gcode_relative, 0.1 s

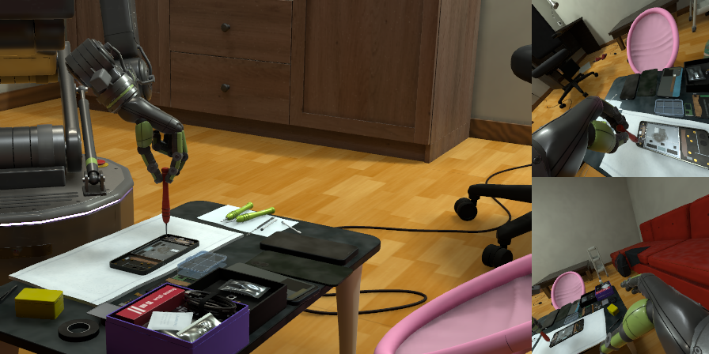R 579 -169 519, 6 86 -50, 97 6 22, 96, tips 15 -12 123, 21 106 124, 4 106 125, -13 107 122, -28 104 102. L 515 258 392, 16 5 -99, -9 -99 -6, 1, tips 15 -39 124, 24 -56 125, 6 -54 125, -10 -43 56, -22 -42 51. Camera 1878 70 796, -93 25 -28, 26 97 2

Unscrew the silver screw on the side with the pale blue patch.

T2 G91 G1 X0.5 Y0.4 Z0.1 A-0.3 B0.2 C1.3 S0.0
